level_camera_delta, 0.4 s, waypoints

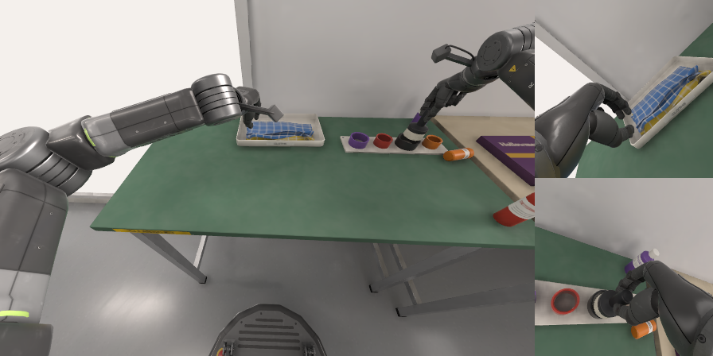R 497 292 514, -3 100 0, 43 1 90, 16, tips 15 30 124, 24 61 126, 6 63 125, -10 43 56, -22 41 51. L -47 286 476, 1 91 41, -24 40 -89, 17, tips 15 -31 124, 24 -63 125, 6 -63 125, -10 -40 66, -21 -39 59. Base. Camera 1272, 0 75 66, 100 1 0

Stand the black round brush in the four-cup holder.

R504527506501500501485t503527490i497485494m499488495r500499501l501499501 L500499500500500500501t500501500i500500500m500500500r500500500l500500500 B500500500
